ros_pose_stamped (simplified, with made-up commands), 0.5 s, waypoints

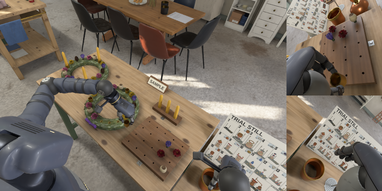R 469 -363 216, 0 0 -100, 100 0 0, 96, tips 15 -12 123, 21 106 124, 4 106 125, -13 107 122, -28 104 102. L 454 89 114, 0 0 -100, -37 93 0, 14, tips 15 -27 124, 15 -65 125, 7 -45 63, -10 -42 56, -22 -42 51. Base. Camera 104 -287 869, 53 42 -73, 65 -76 4
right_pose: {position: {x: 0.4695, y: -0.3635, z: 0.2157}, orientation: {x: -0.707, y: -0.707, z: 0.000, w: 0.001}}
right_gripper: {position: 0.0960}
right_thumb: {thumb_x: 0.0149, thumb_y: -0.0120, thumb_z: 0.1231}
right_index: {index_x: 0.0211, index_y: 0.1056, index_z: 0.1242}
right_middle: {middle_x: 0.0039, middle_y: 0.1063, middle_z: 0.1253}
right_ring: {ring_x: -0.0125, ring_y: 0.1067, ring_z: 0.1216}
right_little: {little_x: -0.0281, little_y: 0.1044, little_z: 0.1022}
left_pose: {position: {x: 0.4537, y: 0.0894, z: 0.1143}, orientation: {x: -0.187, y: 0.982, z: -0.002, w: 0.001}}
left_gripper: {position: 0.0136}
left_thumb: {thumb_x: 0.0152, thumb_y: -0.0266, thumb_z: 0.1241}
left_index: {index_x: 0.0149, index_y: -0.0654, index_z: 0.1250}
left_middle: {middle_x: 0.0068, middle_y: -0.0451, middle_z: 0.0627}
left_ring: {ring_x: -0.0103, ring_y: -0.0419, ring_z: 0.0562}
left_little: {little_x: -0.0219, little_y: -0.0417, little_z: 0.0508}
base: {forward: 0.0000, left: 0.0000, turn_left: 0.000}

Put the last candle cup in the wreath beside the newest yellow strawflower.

right_pose: {position: {x: 0.4694, y: -0.3637, z: 0.2157}, orientation: {x: -0.707, y: -0.707, z: 0.000, w: 0.000}}
left_pose: {position: {x: 0.4715, y: 0.1807, z: 0.0956}, orientation: {x: -0.187, y: 0.982, z: 0.000, w: 0.000}}
left_gripper: {position: 0.0000}
left_thumb: {thumb_x: 0.0154, thumb_y: -0.0341, thumb_z: 0.1228}
left_index: {index_x: 0.0160, index_y: -0.0582, index_z: 0.1238}
left_ring: {ring_x: -0.0102, ring_y: -0.0434, ring_z: 0.0555}
left_little: {little_x: -0.0215, little_y: -0.0417, little_z: 0.0506}
base: {forward: 0.0001, left: 0.0000, turn_left: 0.000}
